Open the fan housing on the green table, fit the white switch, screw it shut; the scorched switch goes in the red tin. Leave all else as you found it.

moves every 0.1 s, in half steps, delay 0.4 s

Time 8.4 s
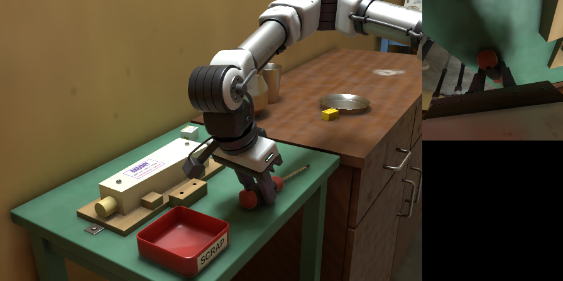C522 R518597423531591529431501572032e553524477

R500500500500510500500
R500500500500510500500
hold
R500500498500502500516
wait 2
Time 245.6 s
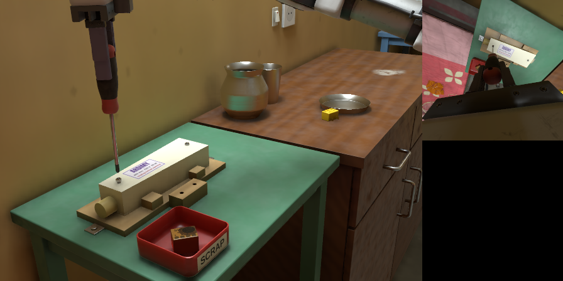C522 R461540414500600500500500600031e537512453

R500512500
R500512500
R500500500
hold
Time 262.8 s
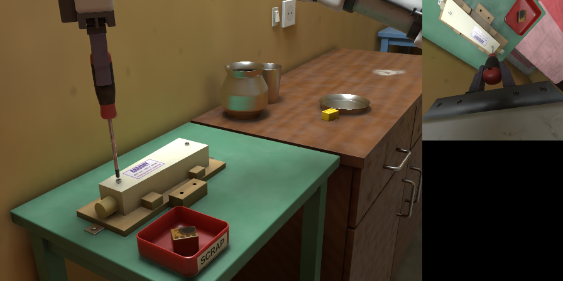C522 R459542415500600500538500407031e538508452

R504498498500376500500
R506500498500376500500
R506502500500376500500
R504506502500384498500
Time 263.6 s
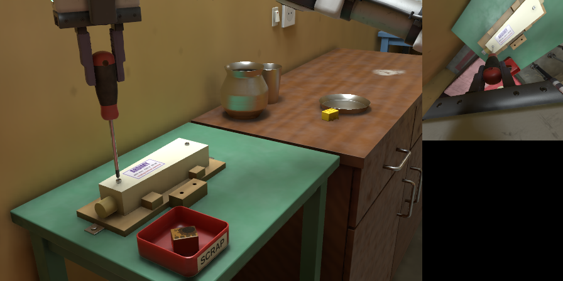C522 R460542413499600500579500561031e537513453

R494510500498620498500
R494510500500626498500
R494510500500626500500
R494510502500626500500
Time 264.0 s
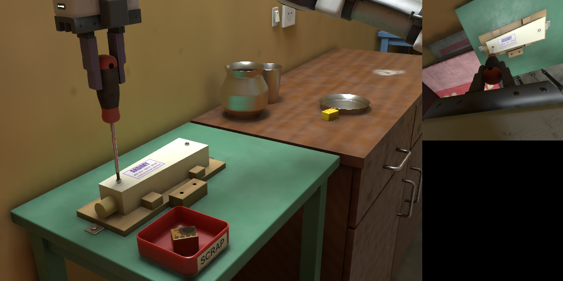C522 R461543414499600500577501564031e538510453

R496510504498628500500
R496510504498628500500
R498510504500626500500e502500502
R498510504500626500500
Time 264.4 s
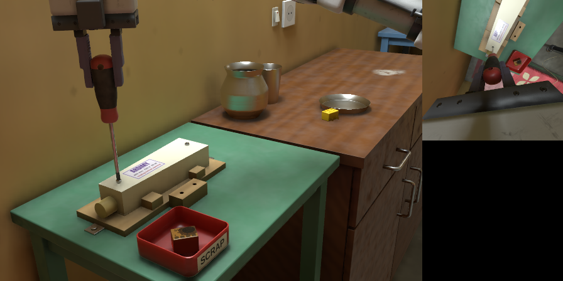C522 R460543414499600501599501484031e538508452

R500510504500626500500
R500510506498628500500
R502510504500628500500
R502510502500628500500
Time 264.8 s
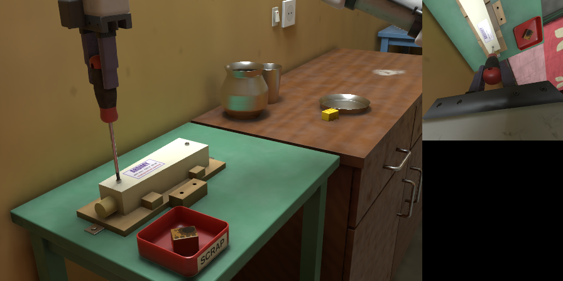C522 R459543414500600500551501414031e538506452

R504510502500626500500
R504510502500626500500
R504510500500626498500
R504510498500628498500e500504504
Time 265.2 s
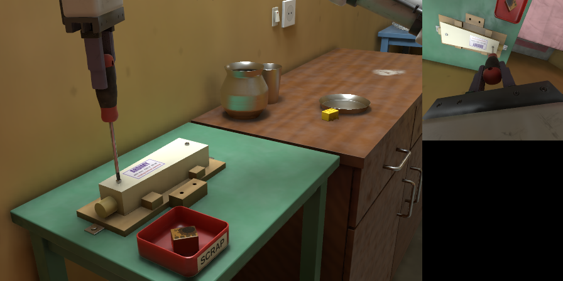C522 R459543415499600500467500406031e540503452

R504510498500628498500e498514508
R504510498498626500500
R504510496498626500500
R502510496500618498500
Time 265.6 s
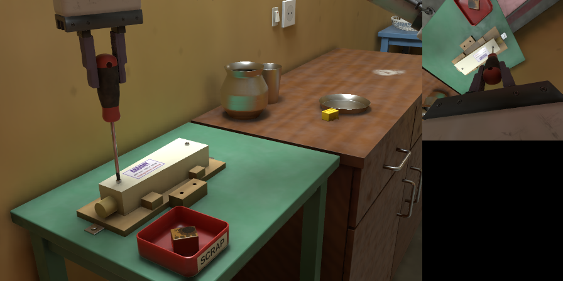C522 R460543416499600500411499454031e542500452

R500510496500578498500
R500510498498534498500
hold
hold
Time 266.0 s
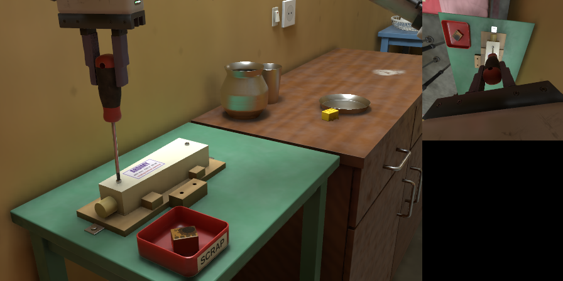C522 R461543415499600500412499548031e543499452

R500500500
R500490500498494498500
R500488500498454498500
R498492502500408500500
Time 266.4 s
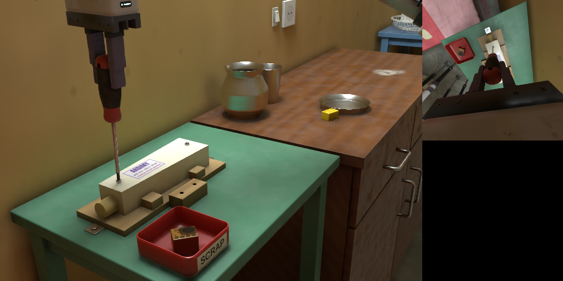C522 R461543415499600500426499567031e543498452

R496500504500382500500
R496502504500376500500
R496500502500376500500
R496498502500376502500
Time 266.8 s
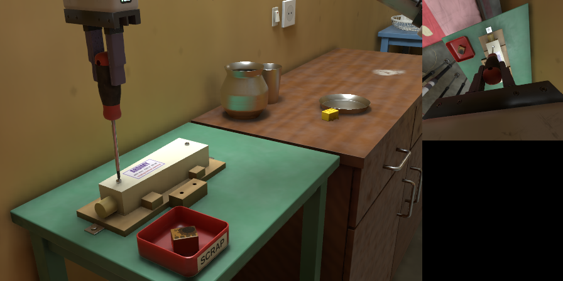C522 R461542415500600499419500558031e542499451

R494500500500376502500
R494500500500376500500
R494500498500376500500
R496498496500376500500
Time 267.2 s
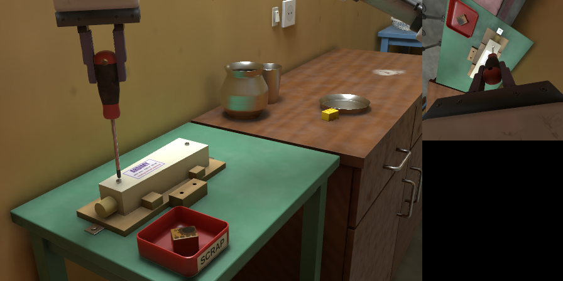C522 R461542416500600500402500478031e541502452

R498500496500376500500
R498500496500376500500
R498500496500376500500
R500498496500376500500
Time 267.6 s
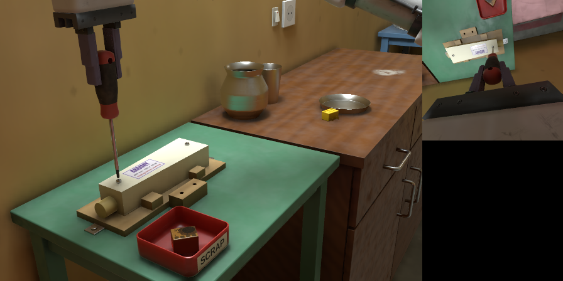C522 R459542415500600500454500411031e539506452

R500500494500376500500
R502500494500376500500
R502500496500376500500
R504500498500376500500
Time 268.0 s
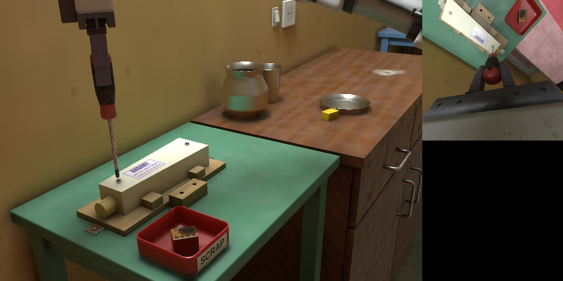C522 R459542414500600500548500412031e537509452

R504500498500376498500
R506500498500376498500
R506502498500376500500
R506504500500382500500e506498508
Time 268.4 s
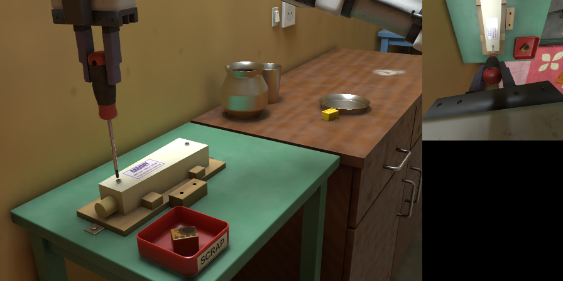C522 R459542414499600500598501479031e537511452

R504510502500424500500
R500514502500476500500
R498512500500542500500
R496510498498592498500
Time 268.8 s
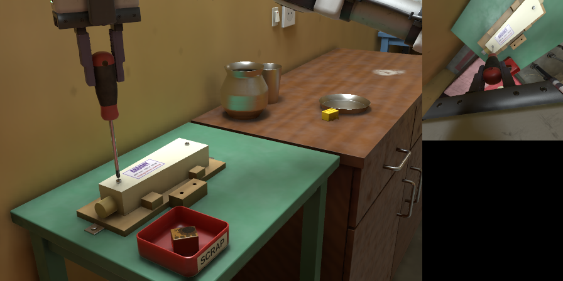C522 R460542413499600500579500561031e537512453

R494510498498620498500
R494510500500626498500e502484492
R494510500500626498500
R496510502498626500500
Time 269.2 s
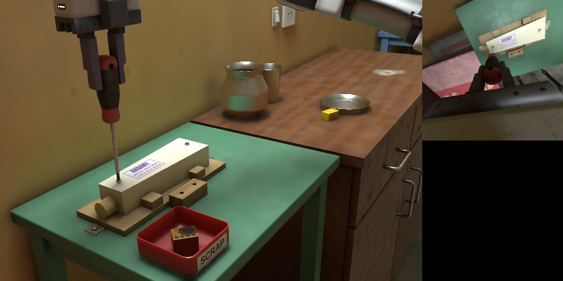C522 R461543414499600500571500570031e537512454

R496510504498628500500
R496510504498628500500
R496510504500626498500e500502500
R498510504500626500500e502502504
